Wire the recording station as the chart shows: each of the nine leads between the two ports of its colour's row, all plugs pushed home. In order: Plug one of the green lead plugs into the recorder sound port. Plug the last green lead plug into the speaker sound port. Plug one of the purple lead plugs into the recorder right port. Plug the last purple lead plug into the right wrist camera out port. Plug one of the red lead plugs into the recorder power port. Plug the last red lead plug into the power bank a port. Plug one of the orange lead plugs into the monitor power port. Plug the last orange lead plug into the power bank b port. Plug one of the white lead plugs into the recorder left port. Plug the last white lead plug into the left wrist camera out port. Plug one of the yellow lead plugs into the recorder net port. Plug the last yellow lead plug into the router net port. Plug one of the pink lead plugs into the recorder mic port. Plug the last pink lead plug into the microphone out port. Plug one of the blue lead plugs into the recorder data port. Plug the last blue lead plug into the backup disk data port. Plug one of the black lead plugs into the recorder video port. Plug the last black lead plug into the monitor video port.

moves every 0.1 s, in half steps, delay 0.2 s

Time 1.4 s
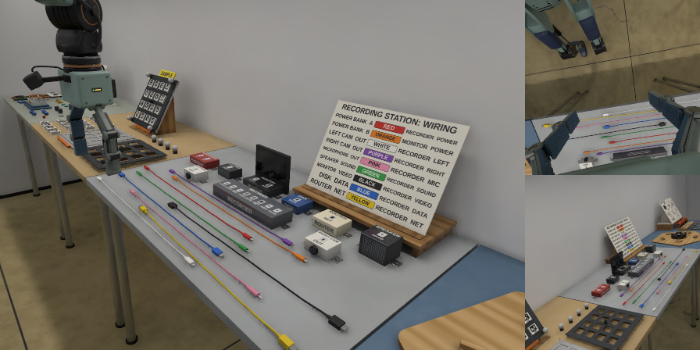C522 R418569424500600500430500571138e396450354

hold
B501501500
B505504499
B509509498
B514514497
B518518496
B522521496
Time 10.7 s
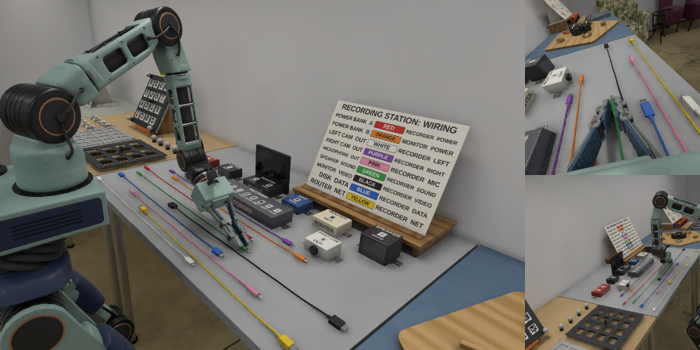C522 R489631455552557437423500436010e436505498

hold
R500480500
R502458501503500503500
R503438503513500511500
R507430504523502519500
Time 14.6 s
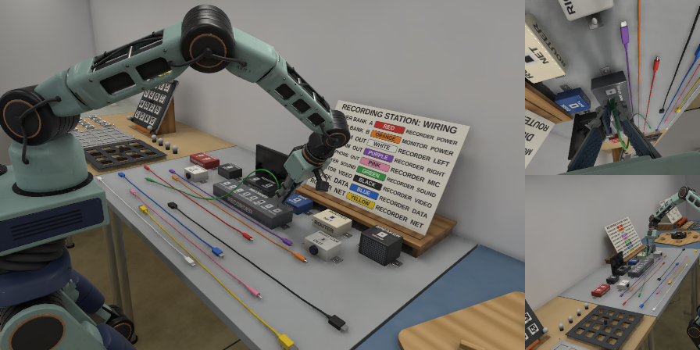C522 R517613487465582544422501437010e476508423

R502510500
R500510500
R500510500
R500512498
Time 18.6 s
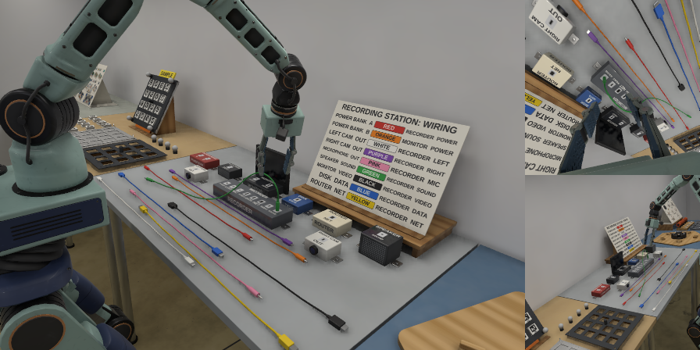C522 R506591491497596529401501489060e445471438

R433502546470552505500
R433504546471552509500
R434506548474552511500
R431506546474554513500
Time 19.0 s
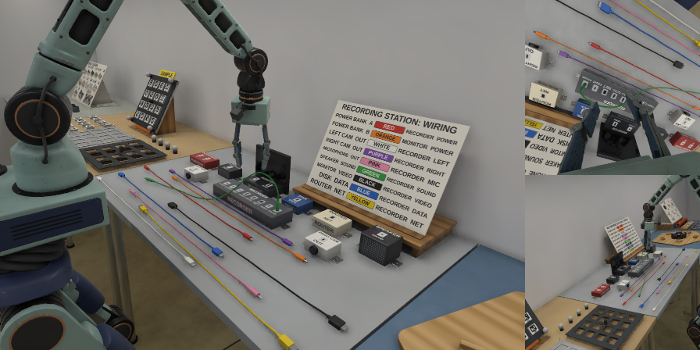C522 R491591501502600508404500528060e435468455

R431506546475554517500
R435506545478552518500
R433508546478552520500
R433510546481552523500
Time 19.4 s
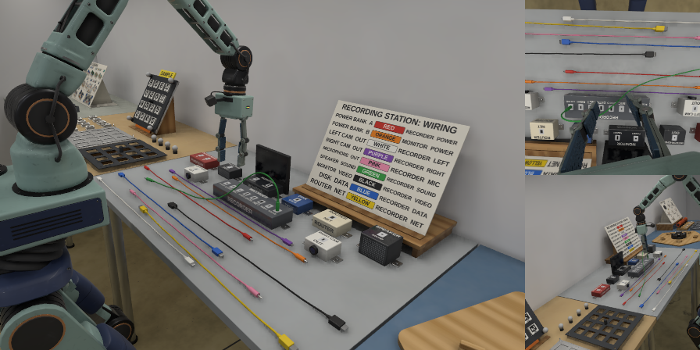C522 R476592511491599490423500564060e433473469

R431510546485552524500
R433510546488552526500
R433510546490552527500
R434512548495552528500
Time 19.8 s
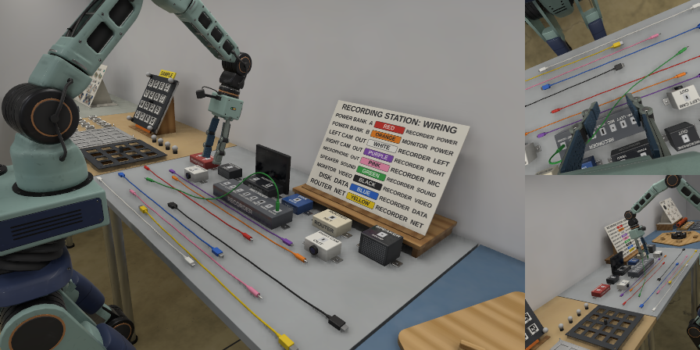C522 R461594521469594484454501589060e436481478

R430514550497552528500
R430516550499552529500
R429518553503552528500
R429522553505550528500
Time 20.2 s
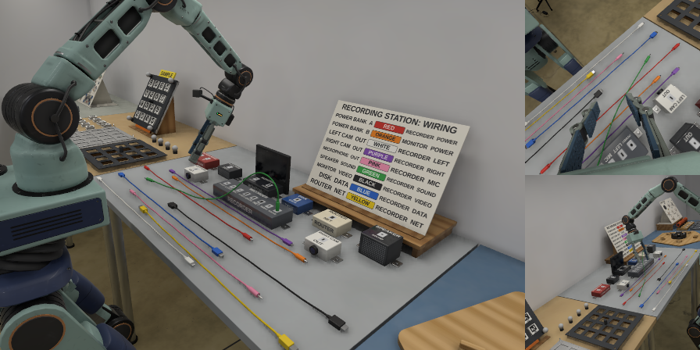C522 R445597532446584495492501600060e439486481

R427524553507550527500
R425530556511550526500
R424538558514548523500
R426546558514546521500
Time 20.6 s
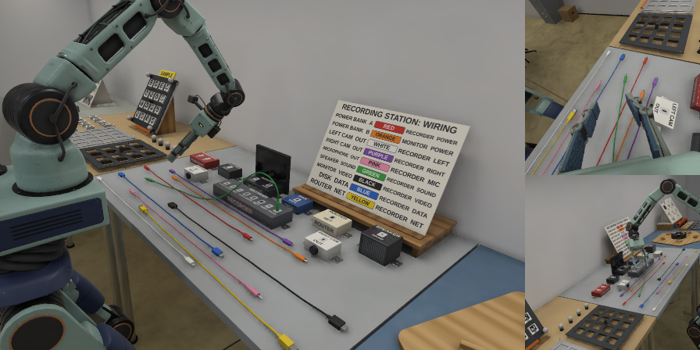C522 R429602543433571521530501595060e443488480

R439548546510536516500
R453546534508524508500
R467538523505512503500
R477530514
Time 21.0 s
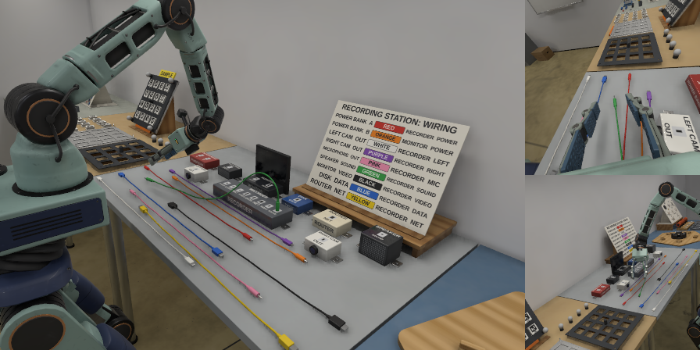C522 R414612554433559545557501582060e449496481

R488518509
R495510505
R498506500
hold
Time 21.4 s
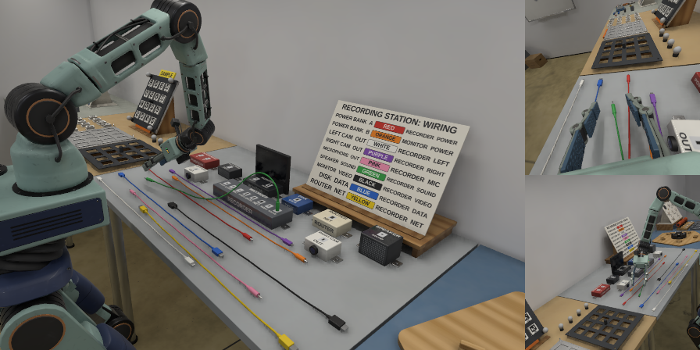C522 R409618557434558548559500581060e450500483

hold
hold
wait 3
R494508501500500500460
R486520503500500500460
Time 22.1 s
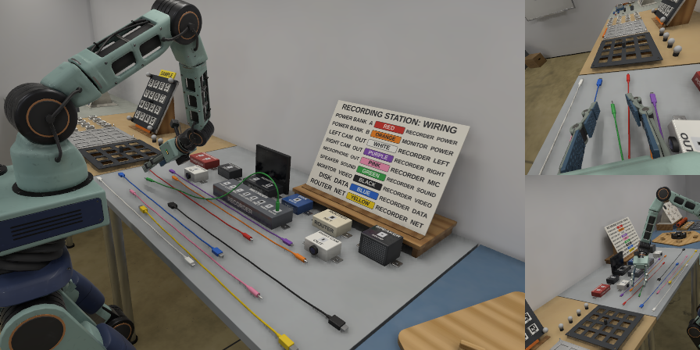C522 R409618557434558548559500581060e451500483

R484528504500500500460e501522514
R484532504500502500468e504526516
R486534503e507530513
R488534503e509532512
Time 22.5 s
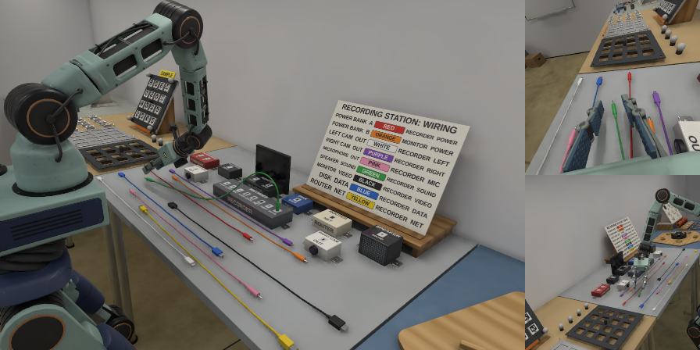C522 R407623558434558548559500581029e451504486

R493526504e506524509
R496518501e502516508
R498510500
R500504500
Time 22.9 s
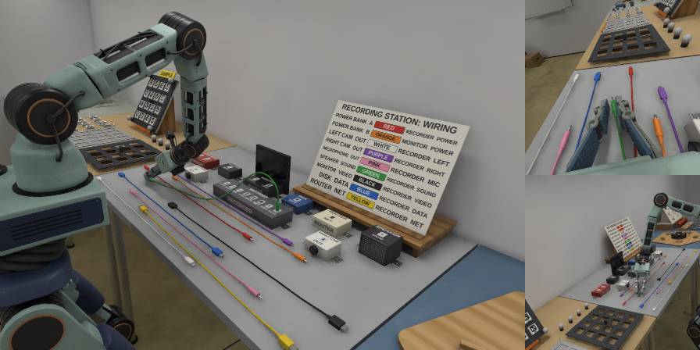C522 R404629558434558549560500580017e453510488

R500502500
R500502500500500500483
hold
hold
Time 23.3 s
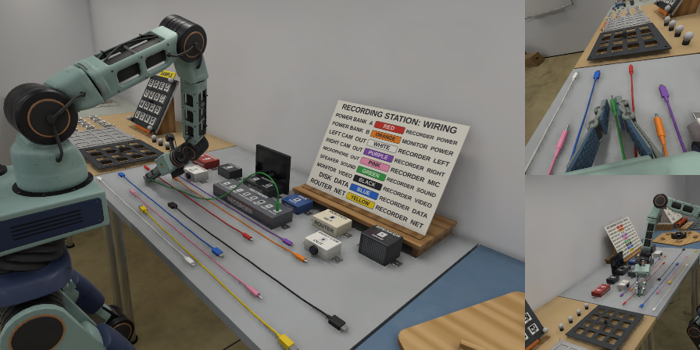C522 R404630558434558549560500580017e453510488

hold
hold
hold
hold
hold
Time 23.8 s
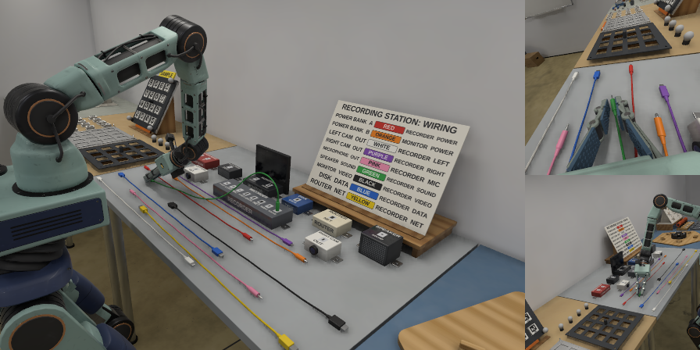C522 R404630558434558549560500580010e453510488

hold
hold
R504478499
R507456496
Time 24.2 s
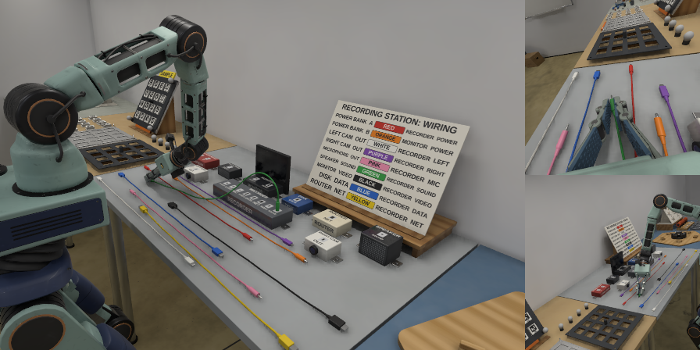C522 R404630558434558549560500580009e453510488

R521436484497498497500
R536426472494498491500
R558424461491498488500
R572428451488496486500
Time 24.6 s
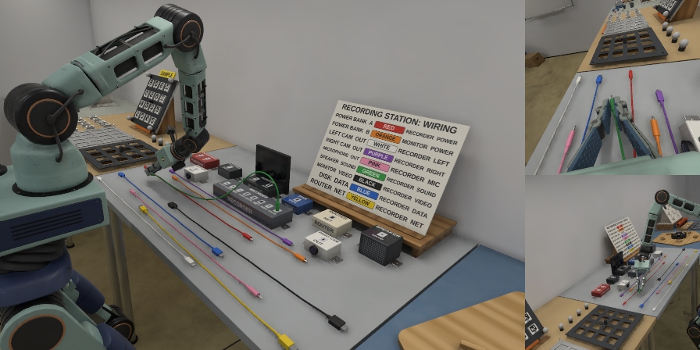C522 R408620556436560548560500580009e448497483

R585438444486496485500
R588448439486496485500
R594456437485496483500
R597460436485498481500
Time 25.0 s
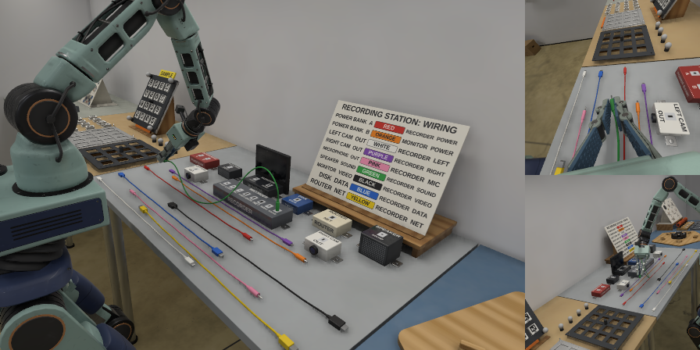C522 R424605545443570542558499581009e440481473

R597464436484498479500
R597468434482496478500
R601472434482496478500
R599476434482498478500
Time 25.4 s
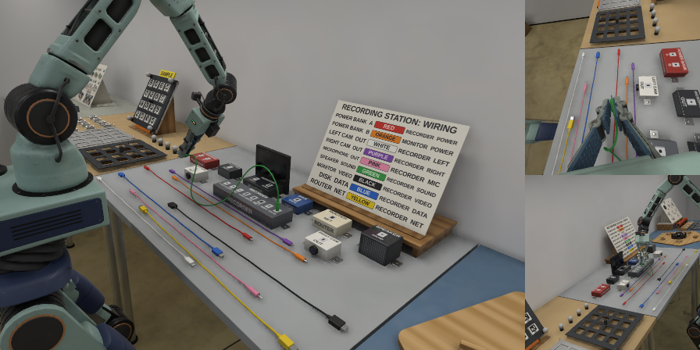C522 R446596532453582533557499582009e435474467

R601476435482498478500
R601478434482496476500
R603480433483496473500
R603480433483498473500
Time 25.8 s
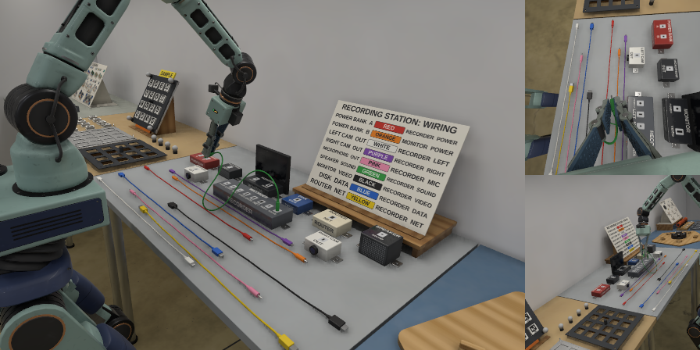C522 R468590518467592522556500583009e434471464

R601482434482498476500
R601484434482496476500
R603484433483496473500
R601484435483498473500
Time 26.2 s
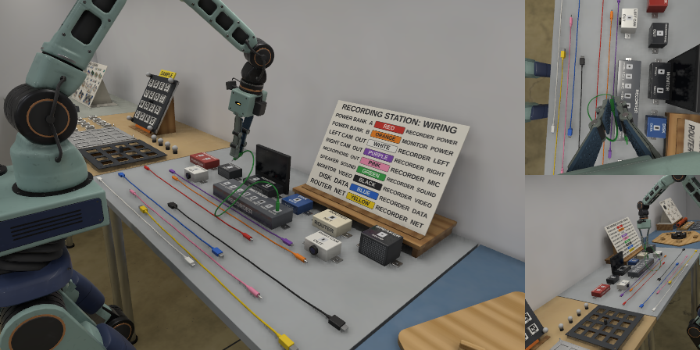C522 R490585504485598510554500584009e434471463

R601484434483498473500
R603484433483498473500
R603486433485498475500
R603486433485496475500
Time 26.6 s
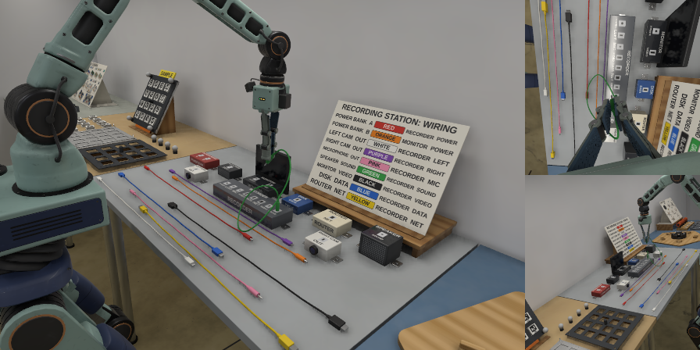C522 R512582489504600498552500585009e437473463

R603488433485496475500
R603488433485498475500
R603492433486498477500
R603494435486498477500
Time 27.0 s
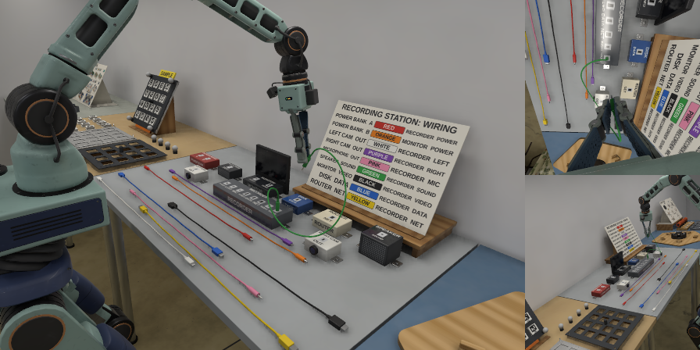C522 R535578475521597488550500586009e443477464

R603498435488498478500
R601502434488496478500
R597518436489496480500
R591536442489498480500
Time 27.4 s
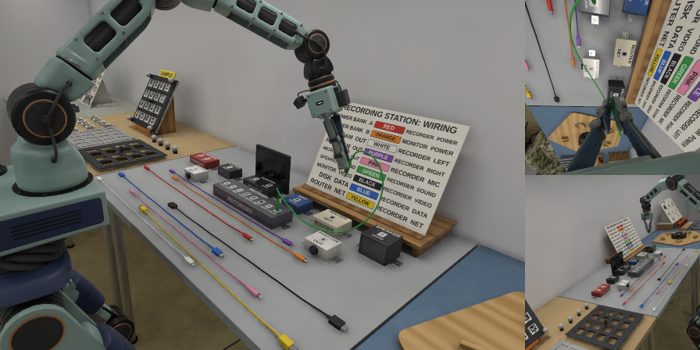C522 R558577461536591479549500587009e452485463

R559574465491498482500
R524602488492498484500
R504600499
R499584502
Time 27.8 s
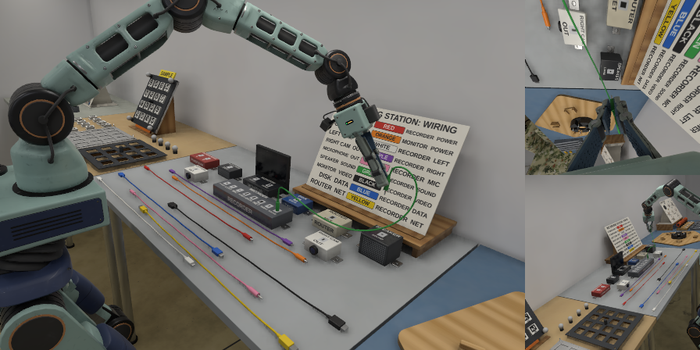C522 R574589450548584474548500588009e460496466

R498560500
R498542500
R499524502
R500514500
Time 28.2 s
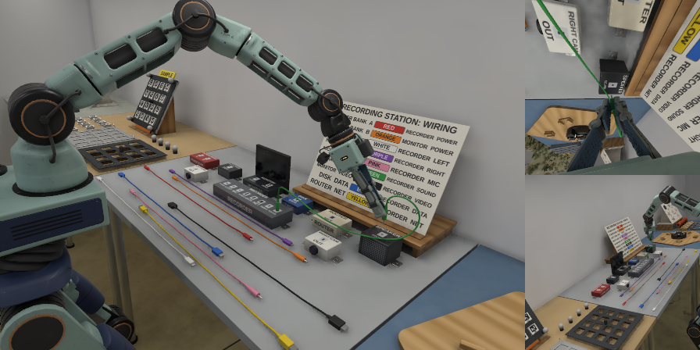C522 R574605451550582472548500588009e463504470

R500506500
R500502500
hold
hold
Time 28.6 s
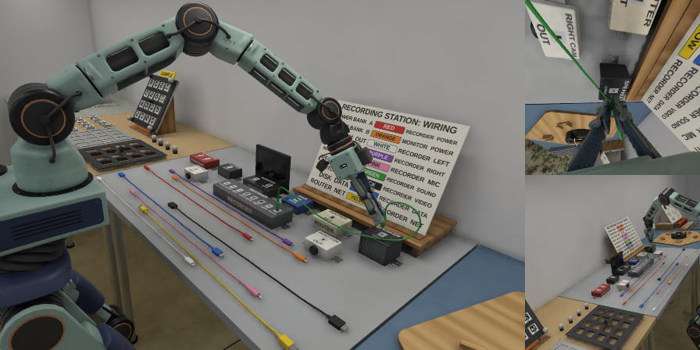C522 R574607451550582473548500588009e464505470

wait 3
R503500505500498498500
R509502510
R506502509
hold
R500504500
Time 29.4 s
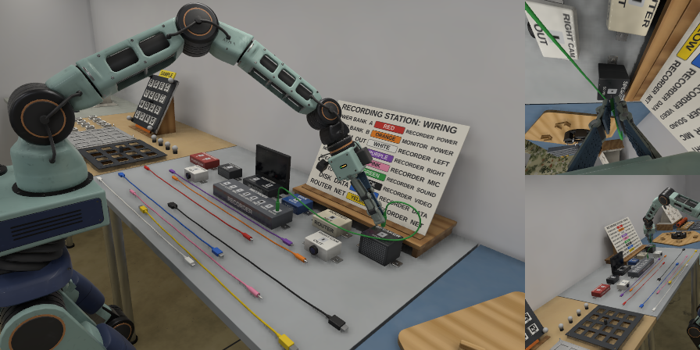C522 R575608452551582473547500588009e464506470

R500510500
R500512500
R500510500
R500508500
